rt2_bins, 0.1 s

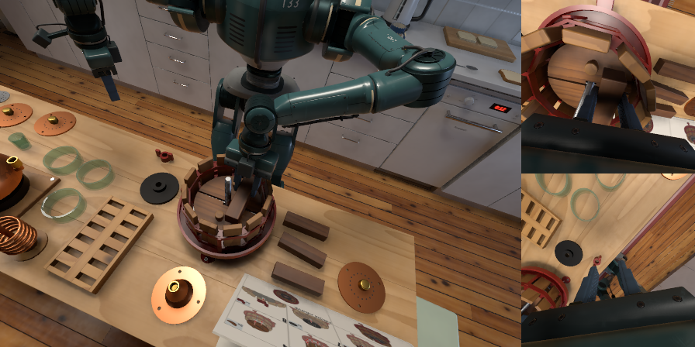R 329 -339 244, 1 -3 -100, -73 -69 1, 34. L 466 48 142, 21 -3 -98, 16 99 0, 33. Base. Camera 796 91 653, -60 -2 -80, -18 98 11

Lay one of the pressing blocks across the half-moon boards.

0 128 128 128 128 128 128 176 128 128 122 128 128 128 255 128 128 128
